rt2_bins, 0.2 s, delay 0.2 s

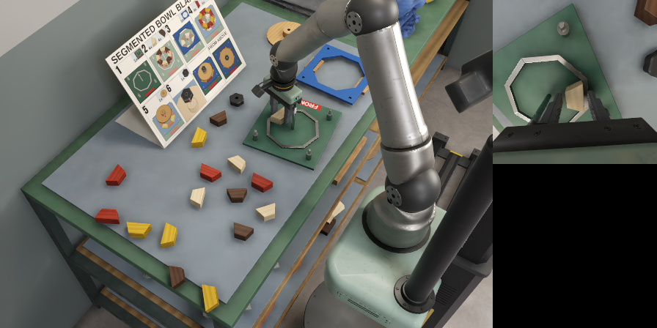R 473 -175 44, 0 0 -100, 97 -26 0, 44. Camera -18 739 1162, 34 -50 -80, -84 -55 -1

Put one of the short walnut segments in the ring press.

0 130 129 142 128 128 127 154
